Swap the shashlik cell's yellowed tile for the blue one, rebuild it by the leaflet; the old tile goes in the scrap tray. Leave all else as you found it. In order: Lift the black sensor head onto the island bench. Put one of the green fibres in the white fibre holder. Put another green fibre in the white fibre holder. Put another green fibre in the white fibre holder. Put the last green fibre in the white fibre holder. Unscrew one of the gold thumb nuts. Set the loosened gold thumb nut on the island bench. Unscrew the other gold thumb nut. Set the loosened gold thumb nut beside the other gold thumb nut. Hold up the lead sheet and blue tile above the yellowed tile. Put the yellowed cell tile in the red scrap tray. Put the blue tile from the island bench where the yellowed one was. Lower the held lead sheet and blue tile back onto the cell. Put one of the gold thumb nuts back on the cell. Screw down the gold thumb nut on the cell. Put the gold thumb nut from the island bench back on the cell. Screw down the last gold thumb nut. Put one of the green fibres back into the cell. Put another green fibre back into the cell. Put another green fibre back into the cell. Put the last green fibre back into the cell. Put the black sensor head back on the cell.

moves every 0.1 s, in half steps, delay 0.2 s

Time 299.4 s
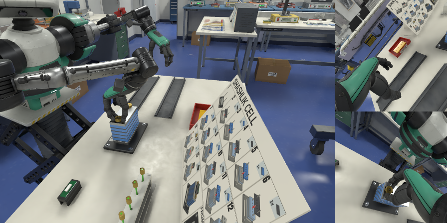C534 R458596386500600501409500541019t515529625i524563626m506563626r490540566l479539559e411545338 L489582477499600501417499556077t515499624i524407625m507407626r490460566l478461559e420554556

R502498499502564499500i499493498e461498460
R499498498499590498500t501512497r500500497l501501497
R499498498500604500500r500500497e429496438
R500498500502608499500l500500498
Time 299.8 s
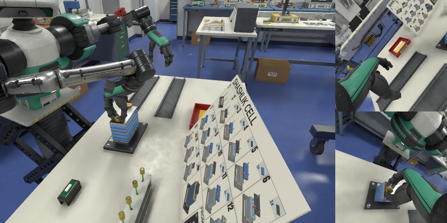C534 R458597386500600501428500569017t515531624i524562626m507563626r490540563l479539557e404545331 L490582477499600501417499556077t515499624i524407625m507407626r490460566l478461559e420554556

R500498500502610499500t502512497r500500497l500500498e414488445
R499498498502610499500
R500498500500610500500r500501497l500501498e417472464
R500500500499608498500
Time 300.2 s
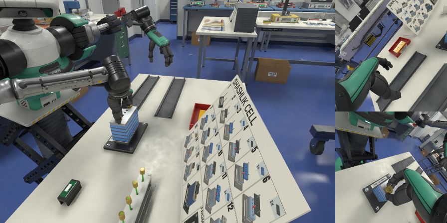C534 R458596385500600500497500600017t515531624i524562626m507563625r490540560l479540554e388543320 L489582477499600501417499556077t515499624i524407625m507407626r490460566l478461559e420554556

R498498501501598497500e443454491
R498498501501588497500t502512497r499501499l500501498
R500498500502582499500e477444512
R499498503500580500500e490456511
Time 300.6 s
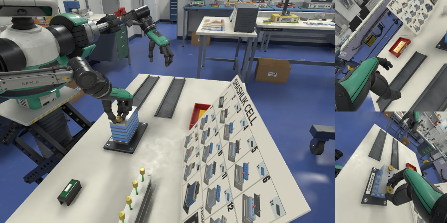C534 R458596386501600500570499572017t515530624i524561626m507563625r490541557l479541552e376535317 L489582477499600501417499556077t515499624i524407625m507407626r490460566l478461559e420554556

R498500504500580500500r500501499e509490506
R498500504500588500500e530512507
R499500503500600500500
R500500504500608500500
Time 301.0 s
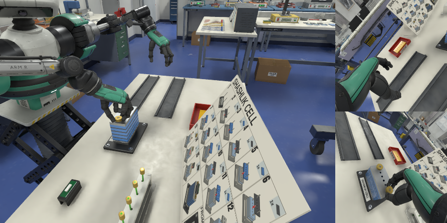C534 R458596386501600501596499529016t514531624i524561626m507563626r490542556l478542551e377531319 L489582477499600501417499556077t515499624i524407625m507407626r490460566l478461559e420554556

R500500504498610501500t504512496m499493497r500501500e588464559
R500500504498610501500e591462571
R499500503498610501500
R499500503498610501500e579472583
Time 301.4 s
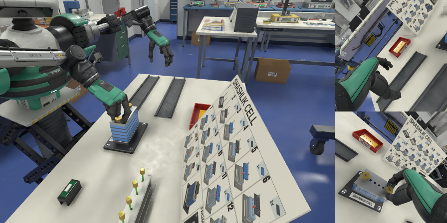C534 R458596386501600502590500456016t514531624i524561626m506563625r490543556l478542551e392525329 L489582477500600501417499556077t515499624i524407625m507407626r490460566l478461559e420554556

R499500503499608503500
R500500504499608503500e561494573
R499500503499610503500e548486574
R499500503499610503500e540486572
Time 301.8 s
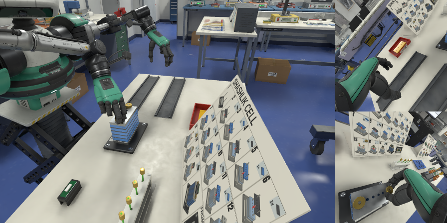C534 R458597387502600502524501403016t515531624i524561626m506563625r490543556l478542551e406522344 L489582477500600501417499556077t515499624i524407625m507407626r490460566l478461559e420554556

R499500503499608503500
R500500504502578503500
R500500504502536503500
hold
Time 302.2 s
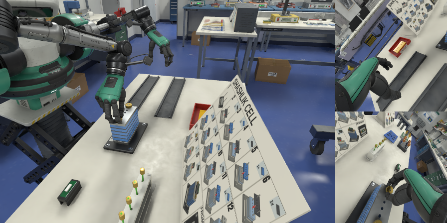C534 R458597386502600500459501409016t516531624i524561626m506563625r490543556l478542551e413521354 L489582477500600501417499556077t515499624i524407625m507407626r490460566l478461559e420554556

hold
R499498503501496502500t502510498
R498498501501490502500t501504499i499497499m500497499
R498498501501482502500t499500500i500501500m500501500
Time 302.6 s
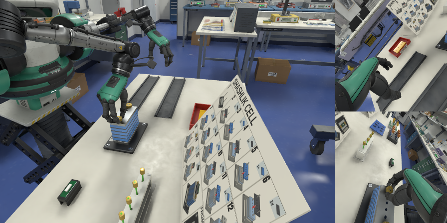C534 R458597386501600500452501412016t516531624i524562626m506563625r490543556l478542551e413522354 L489582477500600501417499556077t515499624i524407625m507407626r490460566l478461559e420554556

R498498501501470502500t500499500e491488496
R498498501501440502500t500499500i500502500m500502500
R498500501501410502500t500498500i500502500m500502500
R497500502501394502500t499497500i500504500m500504500e458478458
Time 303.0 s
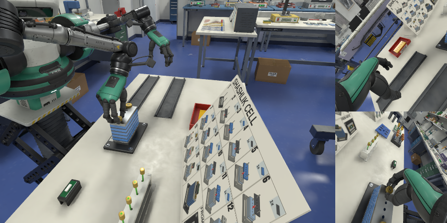C534 R458597386501600501468501405019t516529624i524563626m506565625r490543556l478542551e411520353 L490582477499600501417499556077t515499624i524407625m507407626r490460566l478461559e420554556

R496498500500392500500t499496500m500504500
R497498499500392500500t500498500m500502500
R500500500502392499500i500498499e431498430
R500500500502392499500i500501500r500498503l500499503
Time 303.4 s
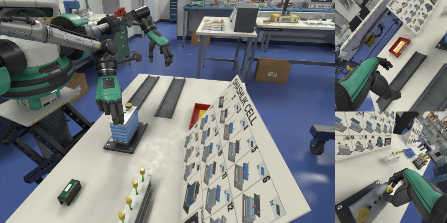C534 R458596386500600501541501409028t516526624i524569626m506569625r490543556l478542551e401517342 L489582477499600501417499556077t515499624i524407625m507407626r490460566l478461559e420554556

R497498499500392500500t499500500i500502500
R496500498500392500500r500498506l501497504e416538425
R498502497502392499500r500499505l501499505
R501500497502400499500t500499500l500500503
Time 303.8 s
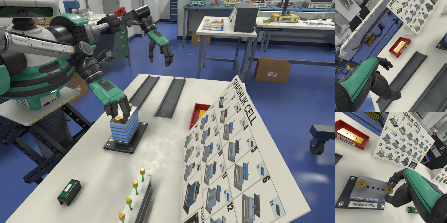C534 R458596386500600500594500465028t515525624i524569626m506569625r490541559l478541553e385521327 L489582477499600501417499556077t515499624i524407625m507407626r490460566l478461559e420554556

R501500497502408499500i500499500r500500503l500500503e454538467
R502500499503414501500
R503498498503418501500r500500502l500500502
R502500496503420501500l500500502
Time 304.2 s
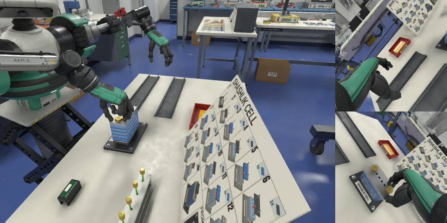C534 R457596386501600499594499534029t515525624i524569626m506569625r490540564l478539558e375529319 L489582477499600501417499556077t515499624i524407625m507407626r490460566l478461559e420554556

R502500496503418501500r500500501
R501500497501412502500
R502500499501406502500
R501500502501398502500e566530520
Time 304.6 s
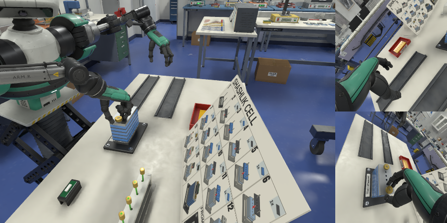C534 R458596385501600500559499581029t515525624i524568626m506569625r490540566l478539560e378538317 L489582477500600501417499556077t515499624i524407625m507407626r490460566l478461559e420554556

R501500502501394502500
R501500502501390502500
R501502502501390502500e586514553
R501500502501390502500
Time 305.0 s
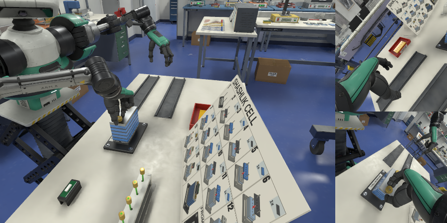C534 R458596385501600500481500598029t515524624i524568626m506569625r490540566l478539560e393544322 L489582477500600501417499556077t515499624i524407625m507407626r490460566l478461559e420554556

R501498502498390501500e580498568
R500500500498390501500
R500500500498410501500
R498500501497452502500
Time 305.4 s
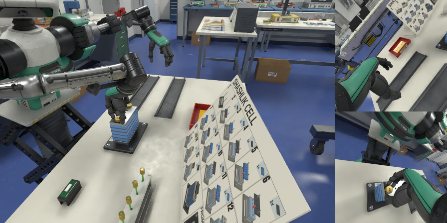C534 R458596386501600502423500563029t515524624i524568626m506569625r490540566l478539560e408545335 L490582477500600501417499556077t515499624i524407625m507407626r490460566l478461559e420554556

hold
R499500498497498499500
hold
hold
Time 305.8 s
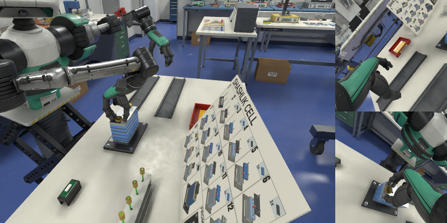C534 R458597386500600501407500537029t515524624i524568626m506569625r490540566l478539560e412545339 L489582477499600501417499556077t515499624i524407625m507407626r490460566l478461559e420554556

R500500500500504500500t500505500i500494500m500495500
R500500500500506500500
R500498500500506500500t500505500i500493500m500495500e496492498
R500498500500506500500t500504500i500493500m500495500
